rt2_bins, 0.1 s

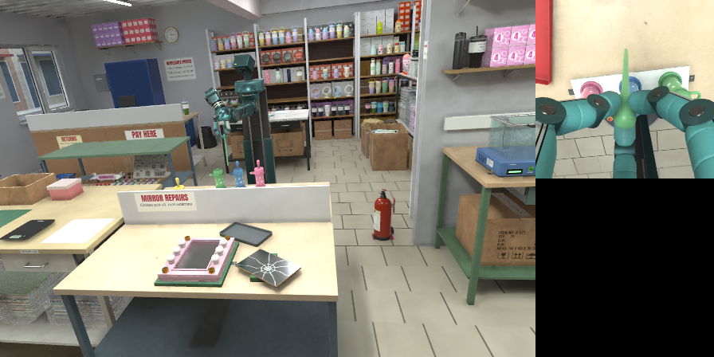R 669 -80 413, 2 0 -100, -65 -76 -1, 9, tips 0 -12 150, 10 6 150, -13 7 151. Base. Camera 2514 361 827, -93 -11 -35, -8 99 -9

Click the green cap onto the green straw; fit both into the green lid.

0 128 128 128 128 128 128 185 128 128 128 128 128 128 128 128 128 106 128 128
